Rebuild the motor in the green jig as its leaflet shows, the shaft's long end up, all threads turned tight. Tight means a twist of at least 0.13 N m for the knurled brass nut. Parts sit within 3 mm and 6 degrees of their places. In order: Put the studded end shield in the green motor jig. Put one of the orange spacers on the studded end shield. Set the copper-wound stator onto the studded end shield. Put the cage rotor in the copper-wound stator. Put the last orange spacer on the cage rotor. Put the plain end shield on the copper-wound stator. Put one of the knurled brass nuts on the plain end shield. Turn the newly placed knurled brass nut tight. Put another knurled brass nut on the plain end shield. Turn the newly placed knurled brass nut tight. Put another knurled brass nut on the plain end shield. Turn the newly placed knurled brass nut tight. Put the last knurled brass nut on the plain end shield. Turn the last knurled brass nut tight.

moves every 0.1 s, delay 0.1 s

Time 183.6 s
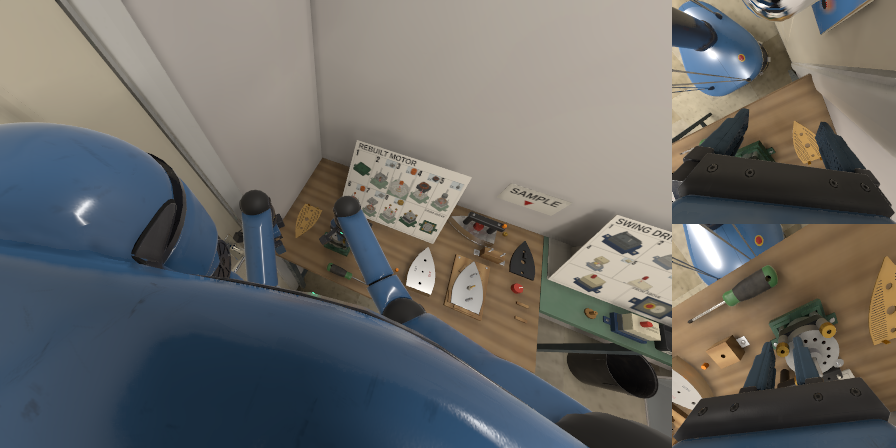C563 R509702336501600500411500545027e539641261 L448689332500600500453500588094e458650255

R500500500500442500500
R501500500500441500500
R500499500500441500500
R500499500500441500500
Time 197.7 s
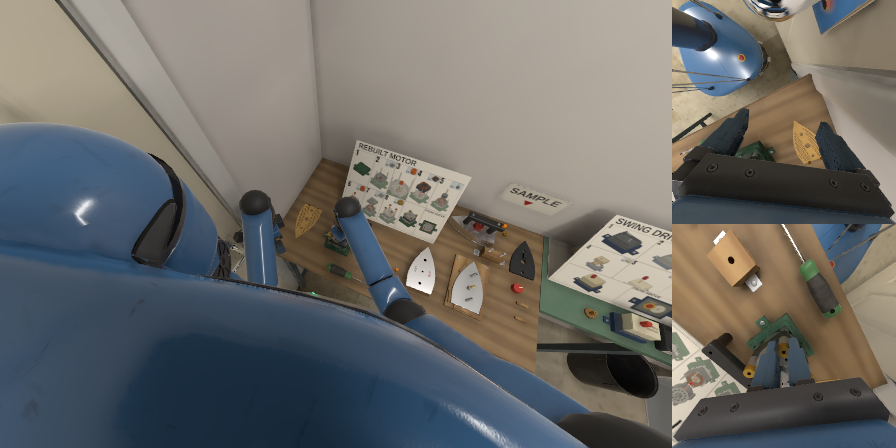C563 R509702335501600500411501455016e539641261 L448689332500600500453500588094e458650255

R499500501501559501500
R499500501501559501500
R500500501500559500500
R500499501500559500500
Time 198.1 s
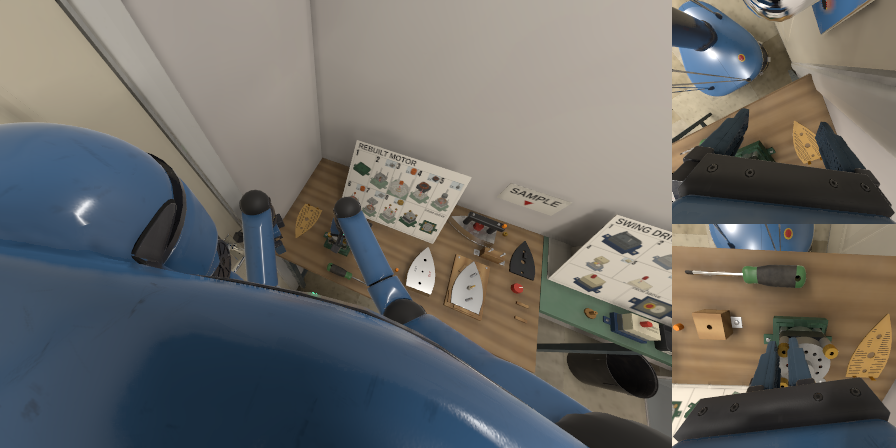C563 R509702335501600500415501552016e539641262 L448689332500600500453500588094e458650255

R500500501500559500500
R500500501500558500500
R500500501501558500500
R500499501501559500500
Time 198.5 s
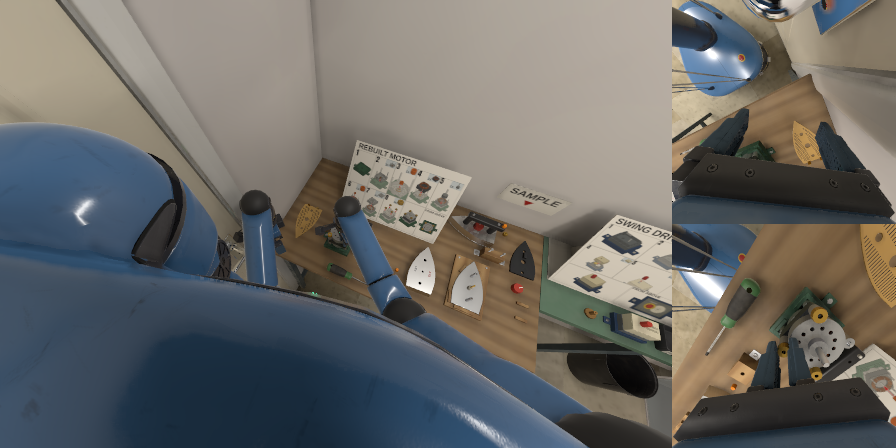C563 R509702336501600499487501599016e539641262 L448689332500600500453500588094e458650255

R500499501500559500500
R500500501500559500511
R500500501500559500500
R500499501500555500500
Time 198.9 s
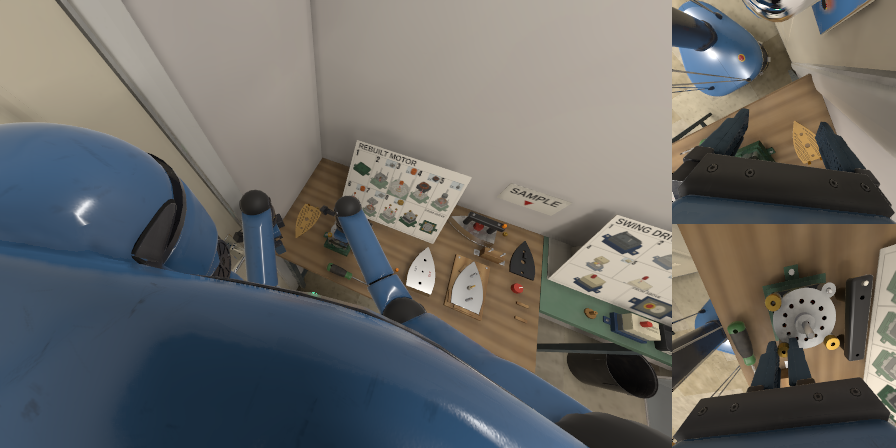C563 R509702336500600499570501572016e539641262 L448689332500600500453500588094e458650255

R500499500500533500500
R500499500500511500500
hold
hold
